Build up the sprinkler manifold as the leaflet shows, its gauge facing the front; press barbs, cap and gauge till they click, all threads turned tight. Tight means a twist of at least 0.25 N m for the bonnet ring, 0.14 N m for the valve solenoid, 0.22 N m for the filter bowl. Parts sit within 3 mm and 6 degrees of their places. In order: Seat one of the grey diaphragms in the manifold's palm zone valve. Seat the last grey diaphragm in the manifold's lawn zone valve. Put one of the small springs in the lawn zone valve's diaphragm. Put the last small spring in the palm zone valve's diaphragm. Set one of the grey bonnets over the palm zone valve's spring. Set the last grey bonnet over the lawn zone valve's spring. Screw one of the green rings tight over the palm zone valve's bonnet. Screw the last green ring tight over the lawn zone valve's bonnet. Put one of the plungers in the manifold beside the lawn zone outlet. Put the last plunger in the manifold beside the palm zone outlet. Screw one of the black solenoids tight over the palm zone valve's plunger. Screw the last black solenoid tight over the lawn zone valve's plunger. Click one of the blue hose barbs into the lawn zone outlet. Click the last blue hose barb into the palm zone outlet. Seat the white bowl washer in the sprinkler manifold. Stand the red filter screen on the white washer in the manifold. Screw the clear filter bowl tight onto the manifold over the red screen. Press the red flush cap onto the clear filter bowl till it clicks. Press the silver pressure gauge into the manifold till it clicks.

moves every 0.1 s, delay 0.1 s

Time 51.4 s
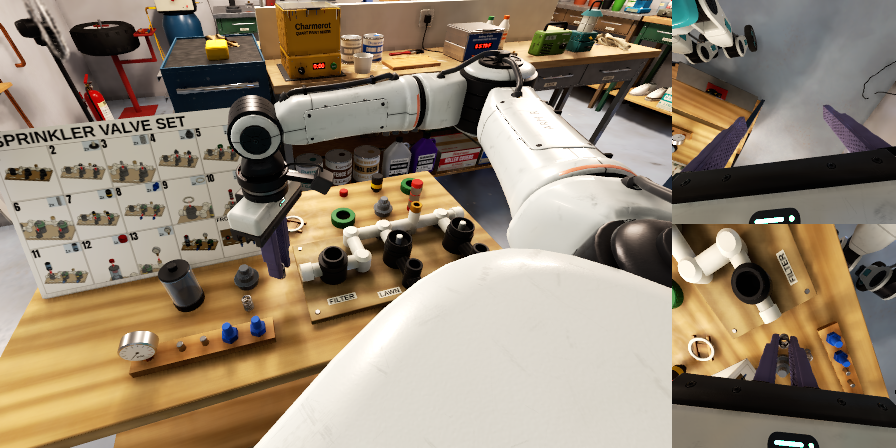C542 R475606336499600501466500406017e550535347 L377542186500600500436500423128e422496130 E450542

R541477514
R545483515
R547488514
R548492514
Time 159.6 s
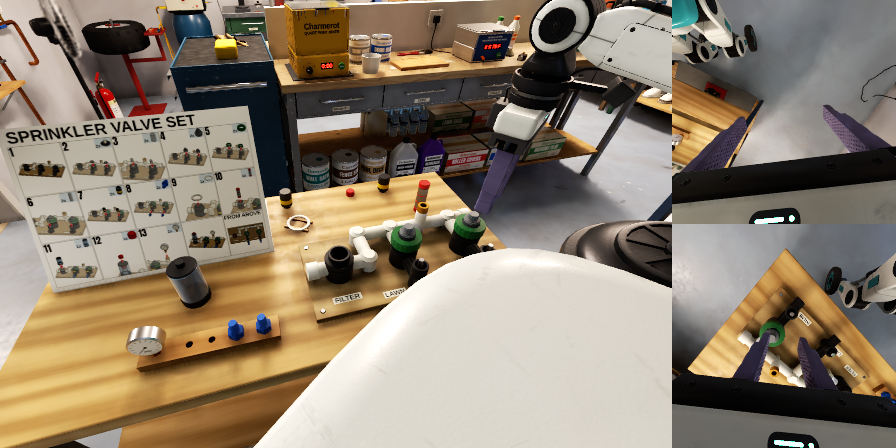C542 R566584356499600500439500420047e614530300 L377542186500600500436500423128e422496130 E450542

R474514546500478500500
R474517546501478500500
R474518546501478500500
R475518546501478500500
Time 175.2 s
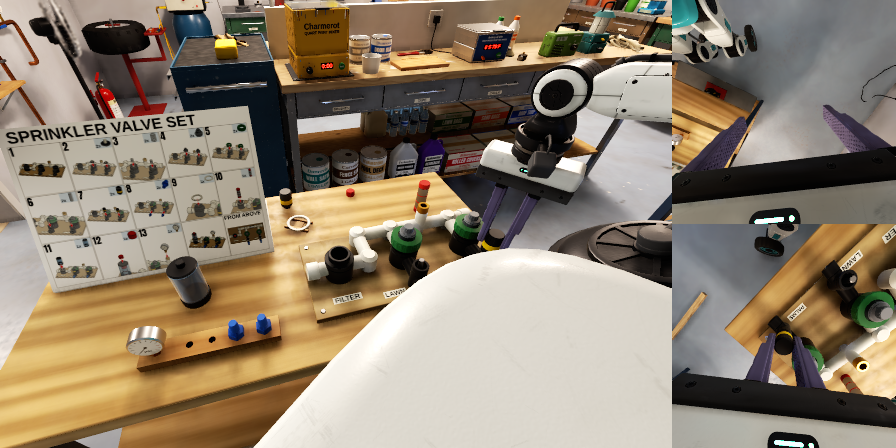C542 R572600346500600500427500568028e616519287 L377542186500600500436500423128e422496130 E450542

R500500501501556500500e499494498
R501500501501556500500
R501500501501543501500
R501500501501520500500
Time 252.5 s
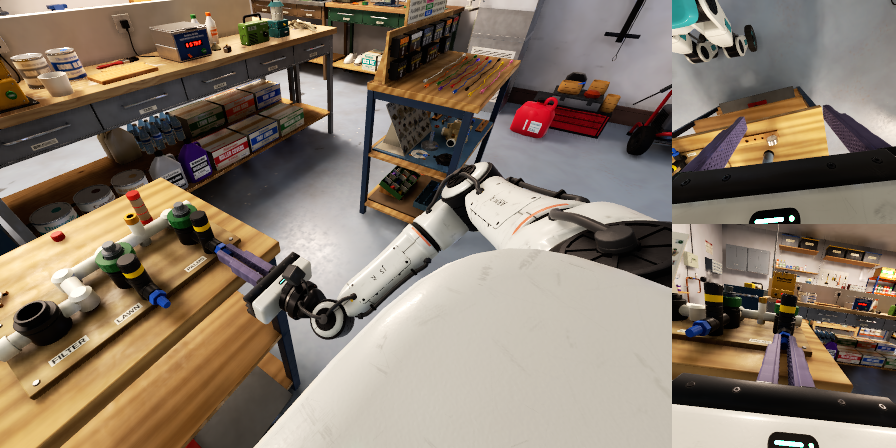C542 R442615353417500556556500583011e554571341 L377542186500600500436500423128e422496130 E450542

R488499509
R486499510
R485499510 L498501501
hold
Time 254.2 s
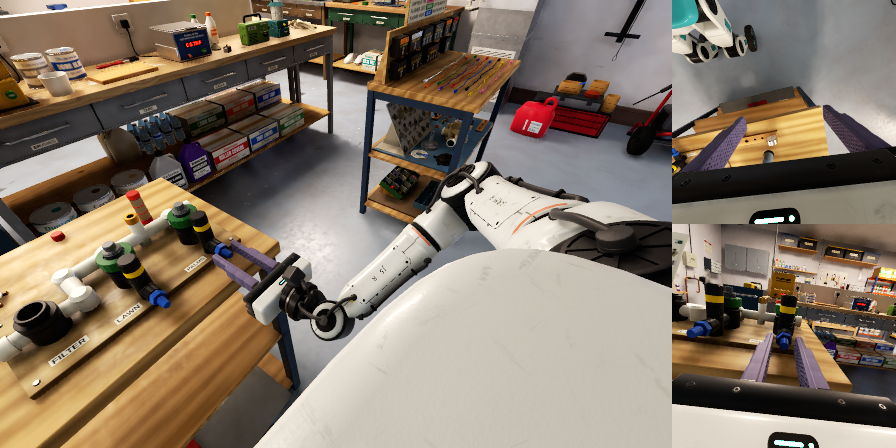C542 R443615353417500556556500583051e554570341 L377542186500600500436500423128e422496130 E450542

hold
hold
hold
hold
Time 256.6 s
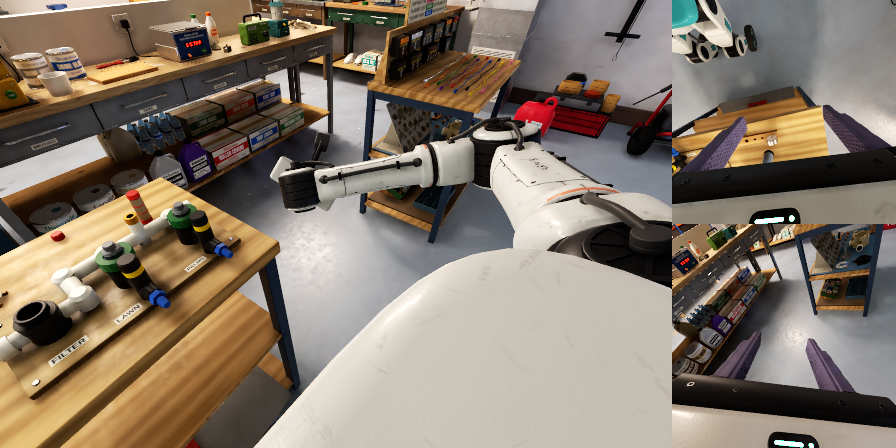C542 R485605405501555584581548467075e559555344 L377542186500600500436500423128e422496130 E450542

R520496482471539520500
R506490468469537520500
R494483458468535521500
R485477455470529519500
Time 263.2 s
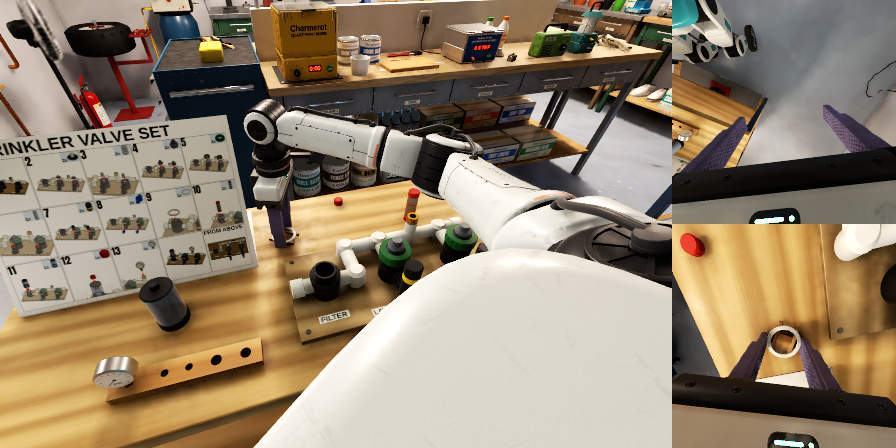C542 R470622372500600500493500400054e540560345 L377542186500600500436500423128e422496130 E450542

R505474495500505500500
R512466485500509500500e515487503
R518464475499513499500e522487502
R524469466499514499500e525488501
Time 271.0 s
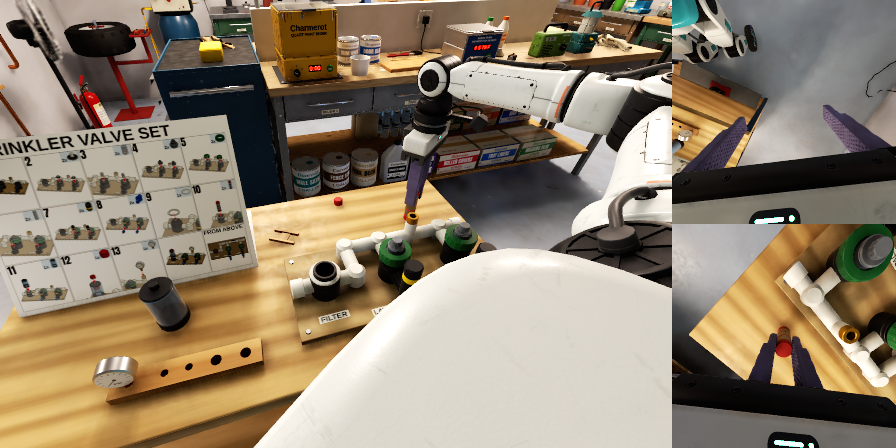C542 R544608389499600500444500417024e592536330 L377542186500600500436500423128e422496130 E450542

R484476487
R476474480
R470475473
R468479469
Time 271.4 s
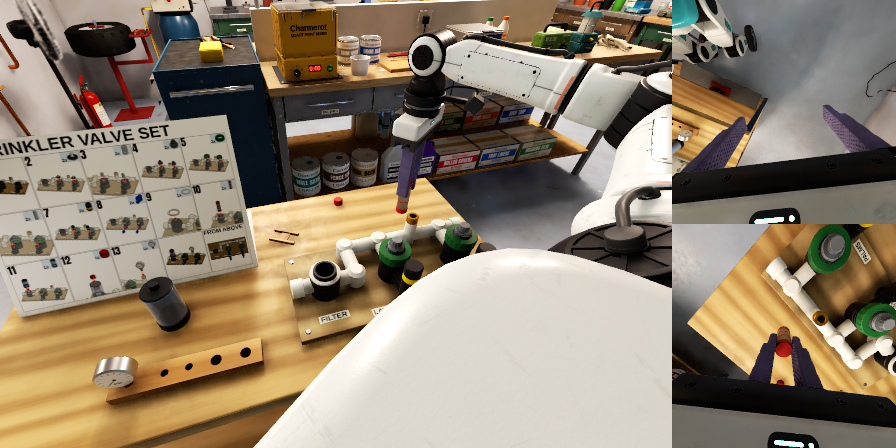C542 R536597382499600501444501417024e592536330 L377542186500600500436500423128e422496130 E450542

R467482466
R467485465499500500500
R467488464
R467491463
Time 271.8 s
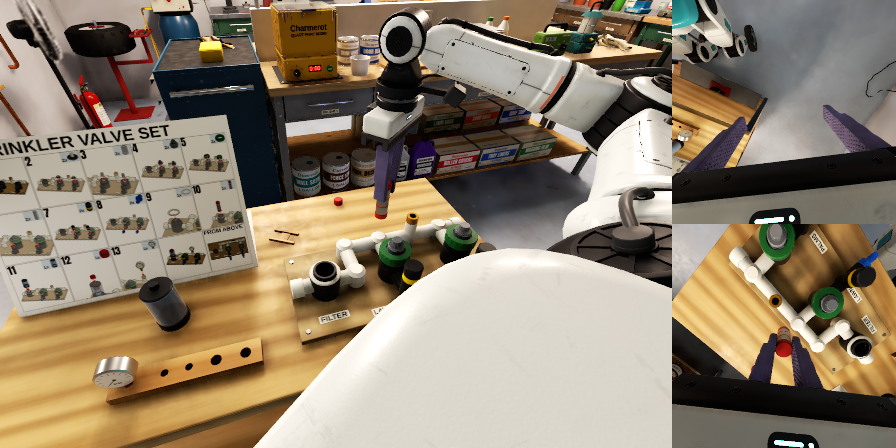C542 R521590367500600501444501417024e588538333 L377542186500600500436500423128e422496130 E450542

R467492462e480509513
R468494461e476508514
R468497461e472510514
R470500463e471510513
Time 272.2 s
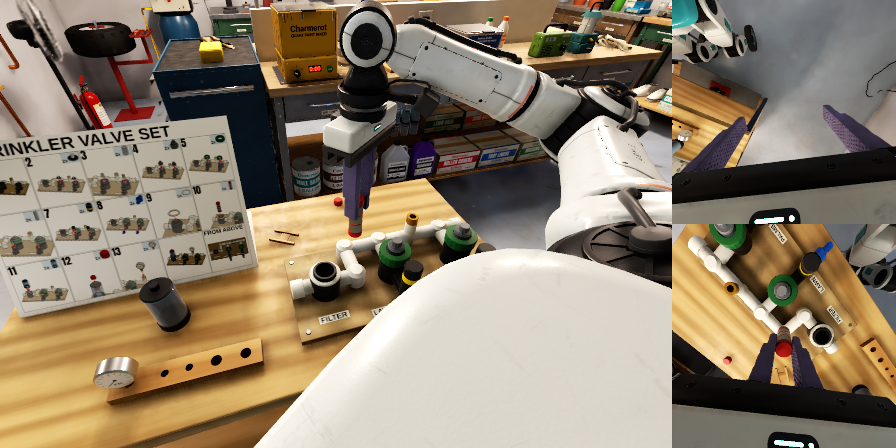C542 R507587349500600501444501417024e579543339 L377542186500600500436500423128e422496130 E450542

R473502466499500500500e472508511
R478504472e475506509
R485507480e485501505
R491506489e493500502
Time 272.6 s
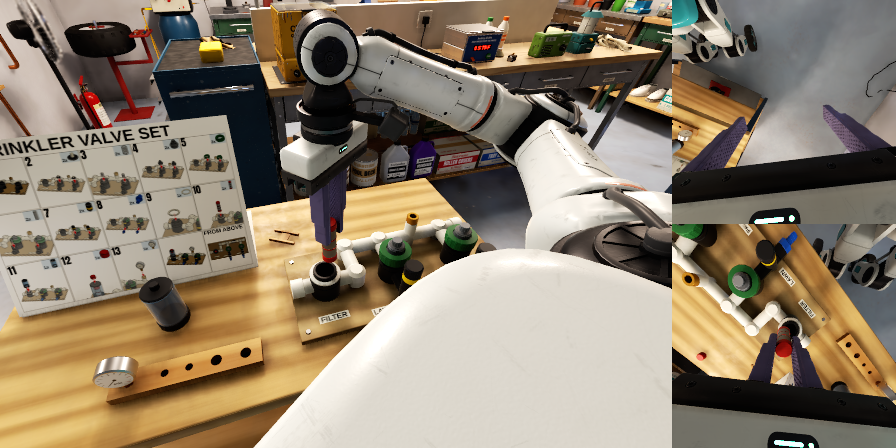C542 R496587336500600501444501417024e567546344 L377542186500600500436500423128e422496130 E450542

Re498499501
hold
hold
hold
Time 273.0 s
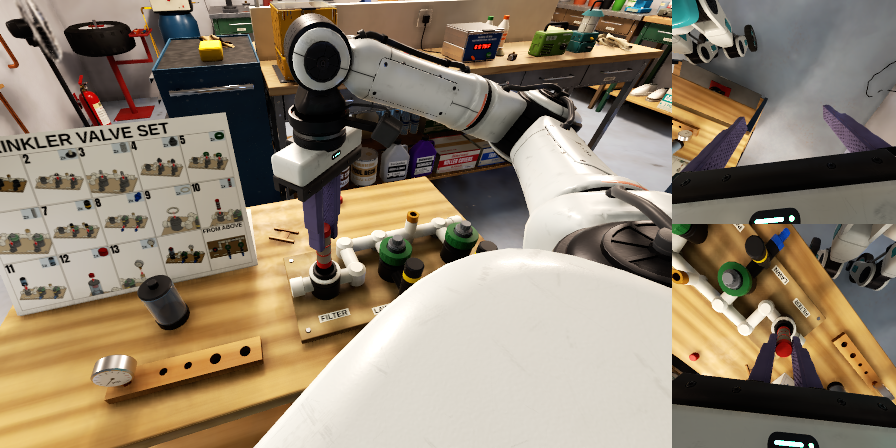C542 R495588334500600500444500417024e565545344 L377541186500600500436500423128e422496130 E450542

R500510500
R500519500
R500519500
R500515500
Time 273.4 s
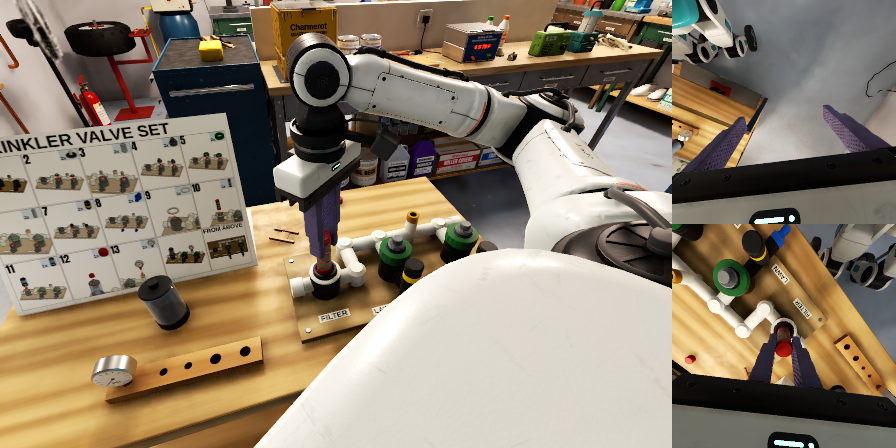C542 R495594334500600500444500417024e567547344 L377541186500600500436500423128e422496130 E450542

R500508500
R500503500
hold
hold
R500500500500500500540
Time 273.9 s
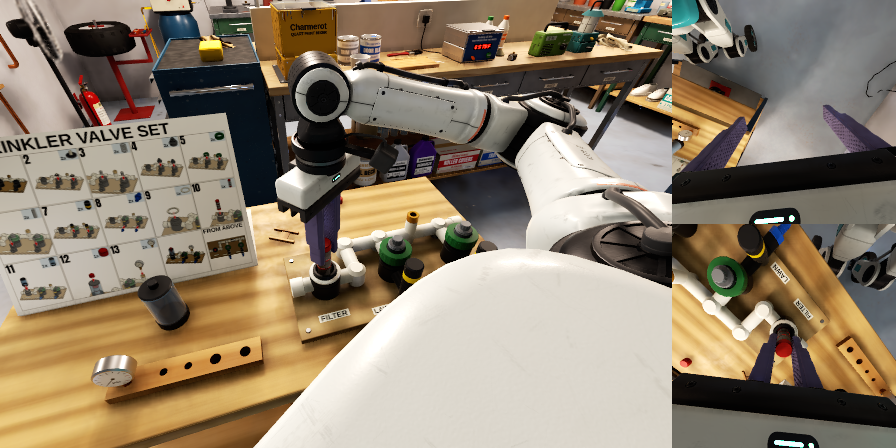C542 R495596334500600500444500417024e567547344 L377541186500600500436500423128e422496130 E450542

R500500500500500500540
R500500500500500500540
R500500500500500500535
hold
hold
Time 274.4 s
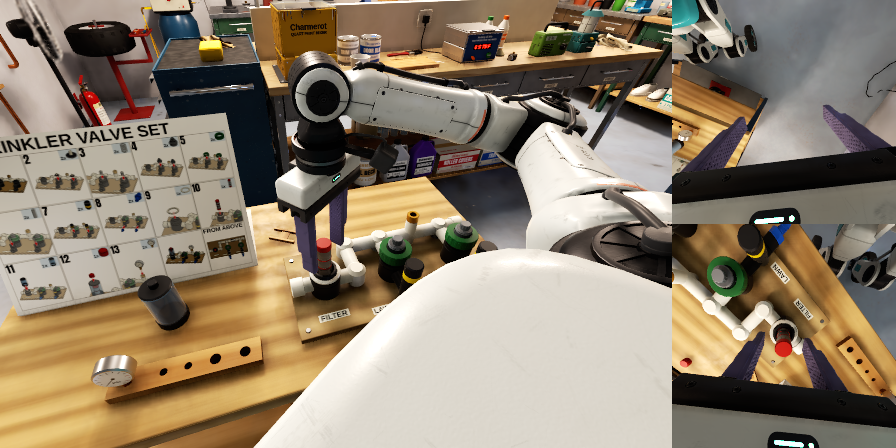C542 R495596334500600500444500417064e567547344 L377541186500600500436500423128e422496130 E450542

R500497500
R500487500
R500477500
R498477500500498500500
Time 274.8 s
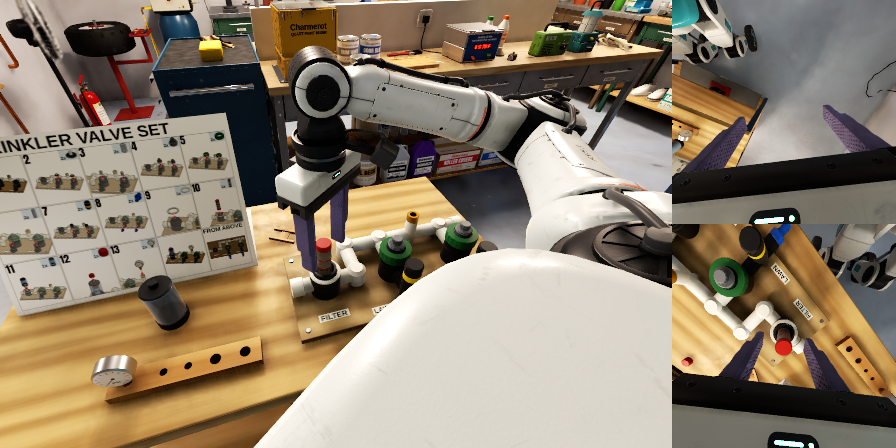C542 R495592334500600500444500417068e566546344 L377541186500600500436500423128e422496130 E450542

R494482500499494500500
R481485500499487500500e476493506
R467487499500481500500e464488508
R456491496501475500500e456484508
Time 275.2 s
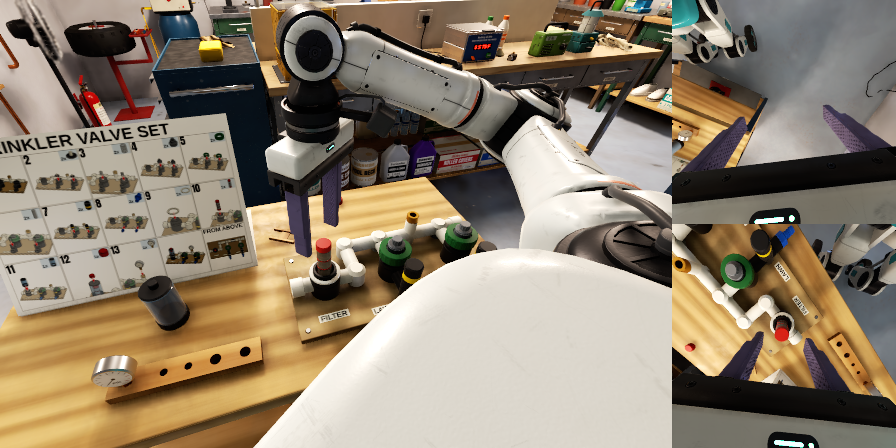C542 R491586334500600499453499412068e560546346 L377542186500600500436500423128e422496130 E450542

R451495494501472500500e453481506
R449497492500471500500e454478502 Le500501502
R448500491500471501500e455481498
R448503489500471501500e454492495
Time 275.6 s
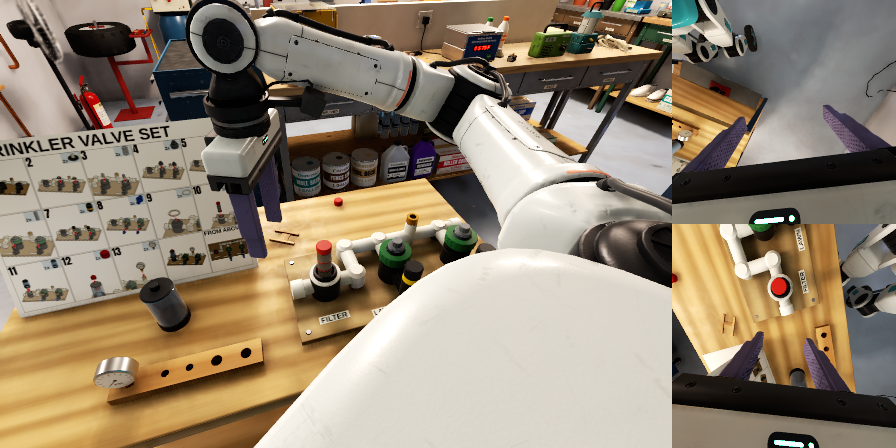C542 R470583331501600500492500400068e540538348 L377542186500600500436500423128e422496130 E450542

R449506488500471501500e451499491
R449509487500470501500e454500488
R450511486501471502500
R454512486501473502500
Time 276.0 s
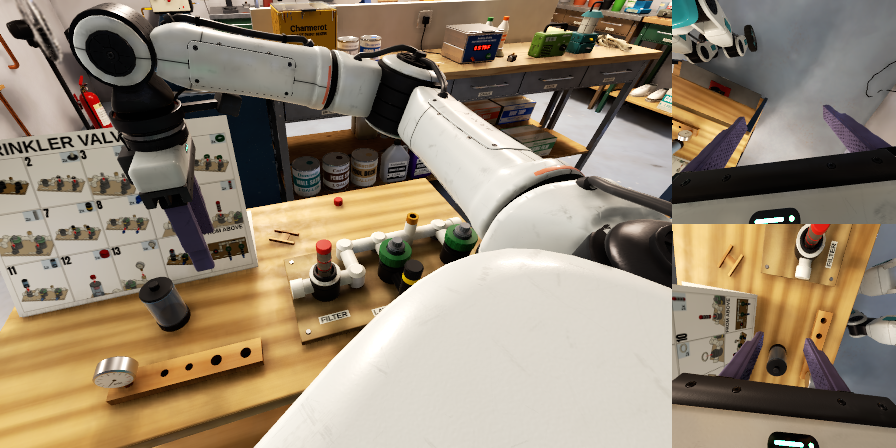C542 R445586325501600500542499409068e513535342 L377542186500600500436500423128e422496130 E450542

R459515487500475501500
R470515490500481501500
R481514494500487501500
R491508497500493501500
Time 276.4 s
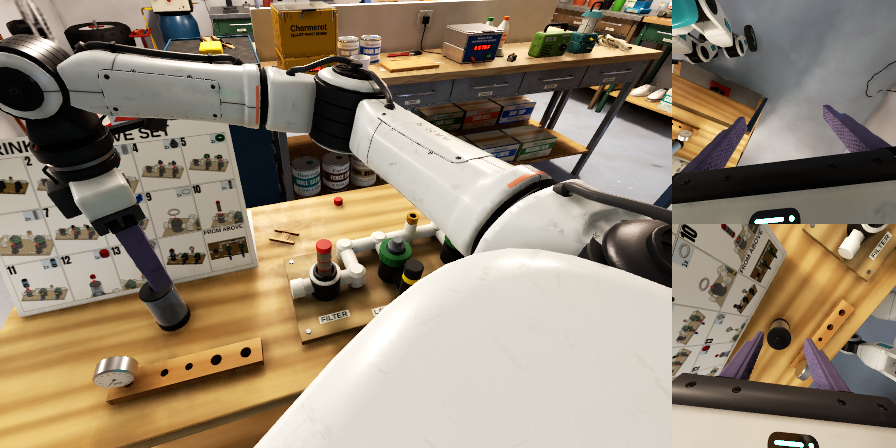C542 R430592320501600500569499428068e501537336 L377542186500600500436500423128e422496130 E450542

hold
R499500500
hold
R500502501
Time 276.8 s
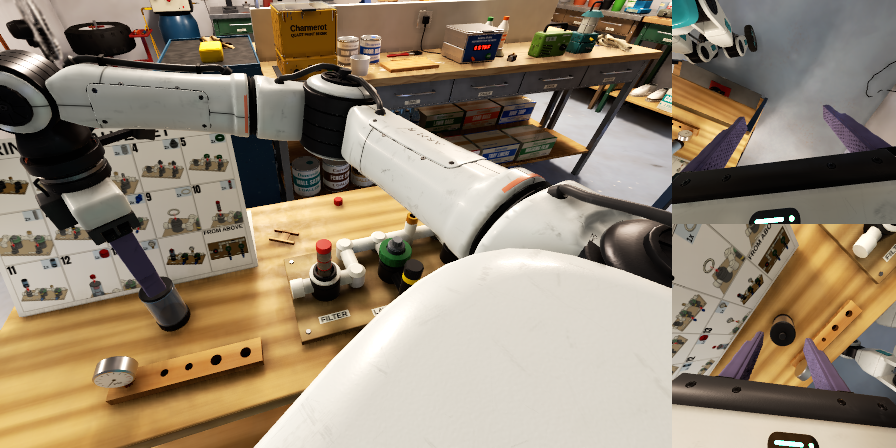C542 R428593320500600500572500431068e500538335 L377542186500600500436500423128e422496130 E450542

R500510501
R499520502
R499527502
R500529501
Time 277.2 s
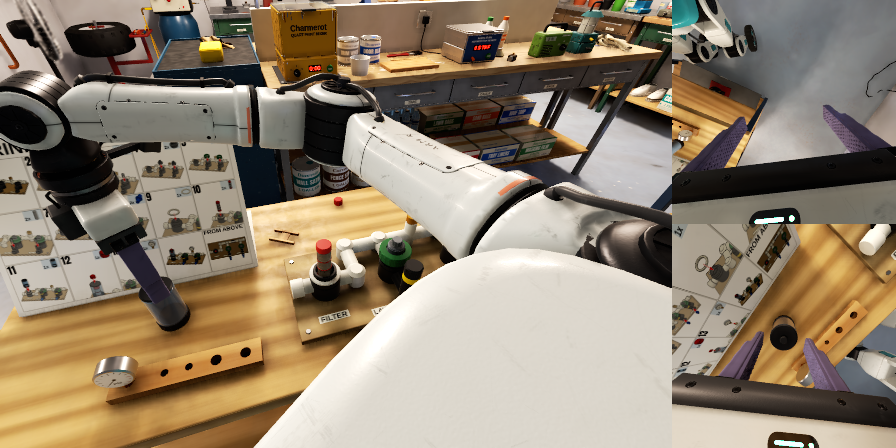C542 R428601320500600500572500431068e501542335 L377542186500600500436500423128e422496130 E450542

R500527500
R500522500
R500512500
R500504500
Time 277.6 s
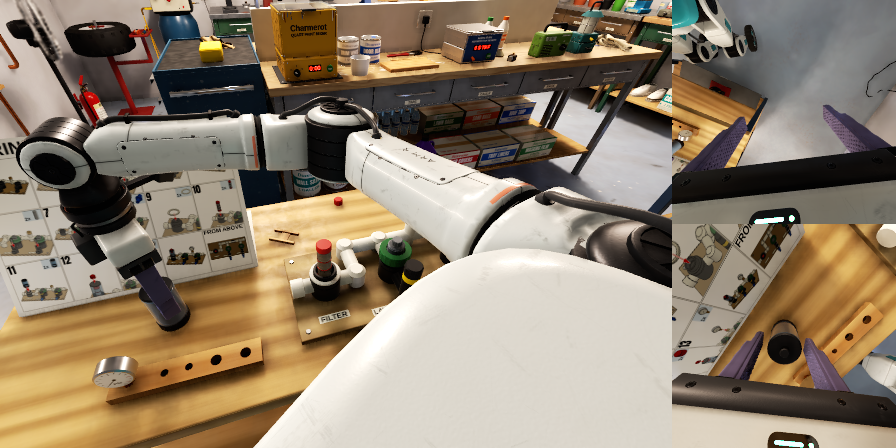C542 R428610320500600500572500431068e501546335 L377542186500600500436500423128e422496130 E450542

hold
hold
R500500500500500500460
R500500500500500500460
R500499500500500500460
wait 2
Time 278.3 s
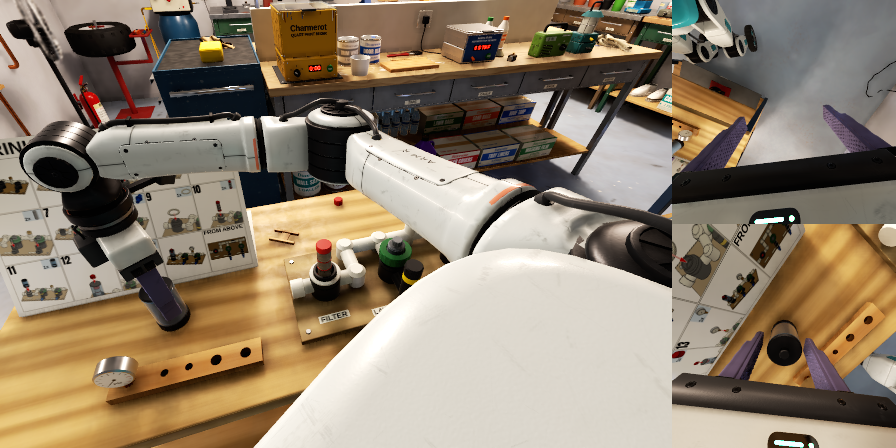C542 R428610320500600500572500431057e501546335 L377542186500600500436500423128e422496130 E450542

R500500500500500500460
R500500500500500500490
R500500500500500500490
R501496500500500500490
R502488500500499500500e502490502
R508478501500492501500
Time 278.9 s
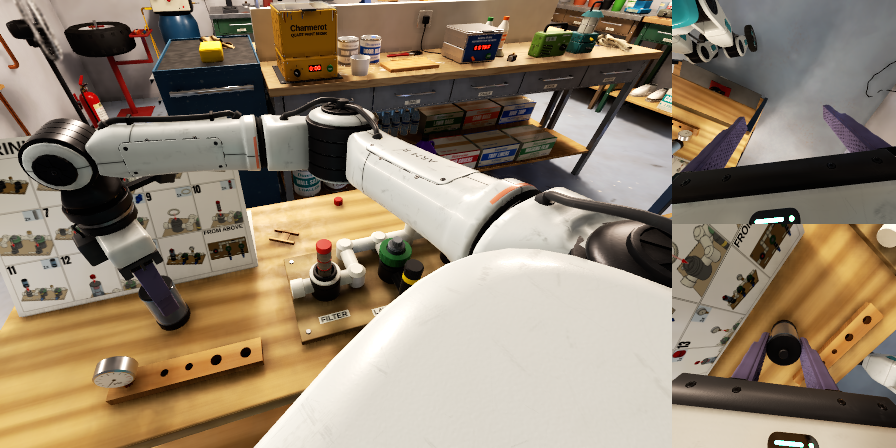C542 R428608320500600500572500431049e502544336 L377542186500600500436500423128e422496130 E450542

R517471502500482500500
R525466505500475500500
R532464506500471499500
R537465507500469499500
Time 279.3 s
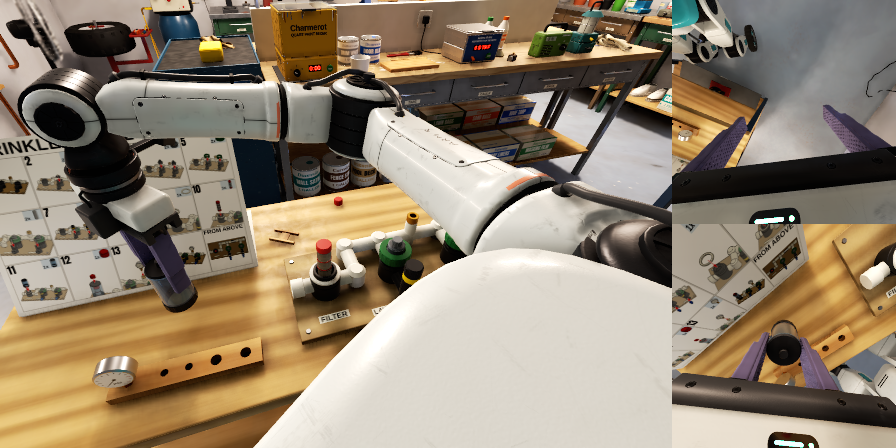C542 R437595322499600501589501455049e508540339 L377542186500600500436500423128e422496130 E450542

R540468507500468499500
R542471508500468499500e538483511
R544473509499468499500e541480509
R545476509499468499500e543486507
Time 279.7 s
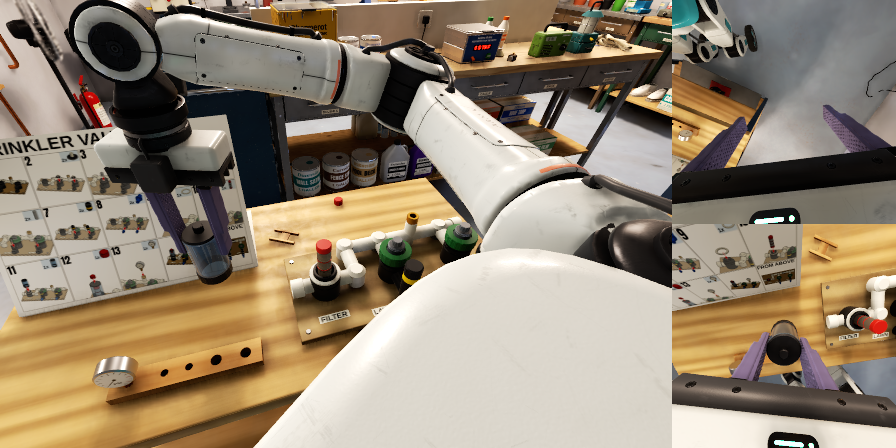C542 R454582325499600501600501502049e523534345 L377542186500600500436501423128e422496130 E450542

R547480509500468499500e545488504
R549484509500468499500e546491501
R549487509500468499500
R548491510500469499500
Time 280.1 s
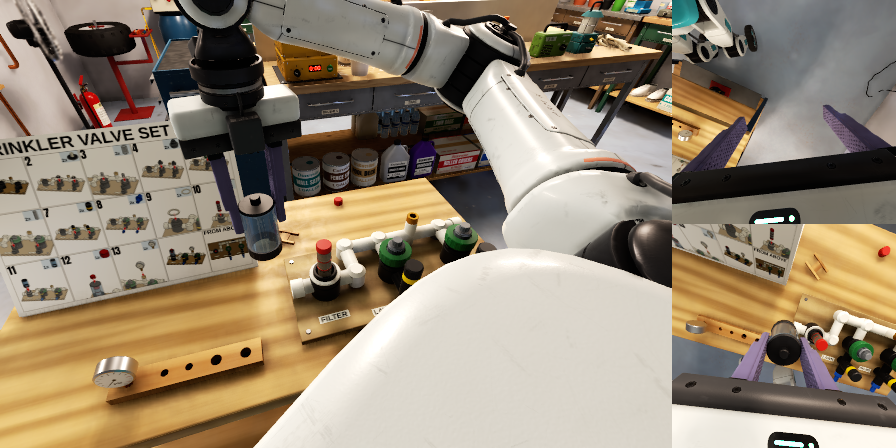C542 R478573330499600501584501555049e548529347 L377542186500600500436501423128e422496130 E450542

R545496509500472499500
R537502507499477499500
R525506506499483499500
R514507504500490499500
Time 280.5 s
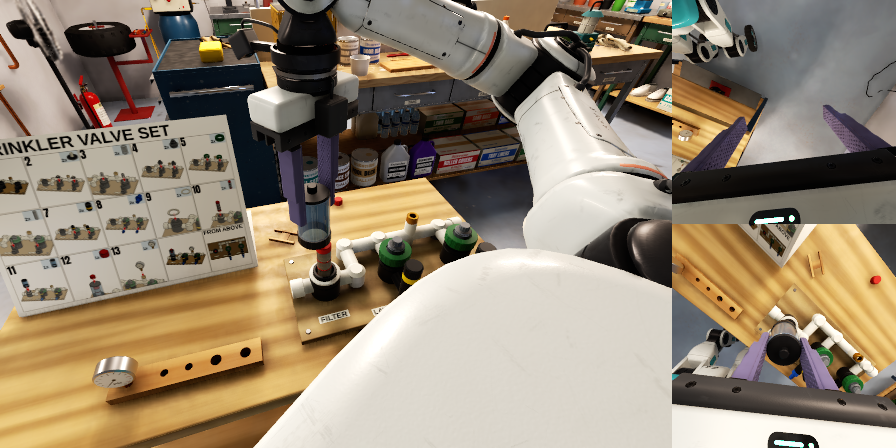C542 R494573334499600500559501581049e564532345 L377542186500600500436501423128e422496130 E450542

R505503501500496499500
R501500500
hold
R500500500
R499505500
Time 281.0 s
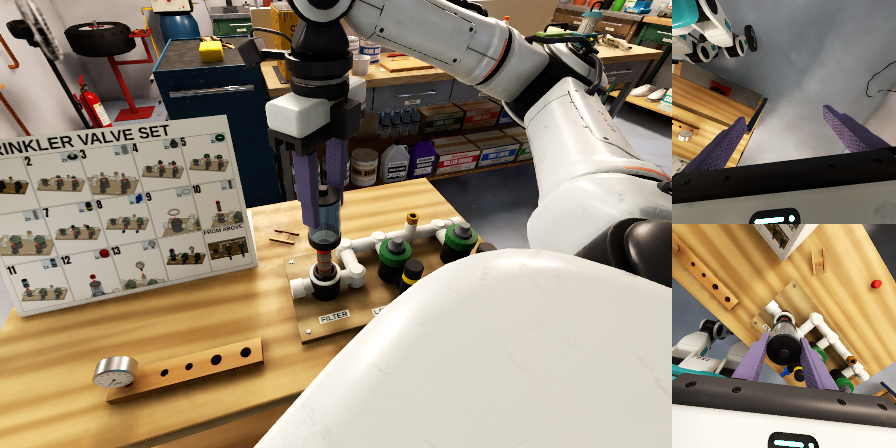C542 R495574334500600500556500583049e565533344 L377542186500600500436500423128e422496130 E450542

R499513500501500500500
R499520501
R500524500
R500525500
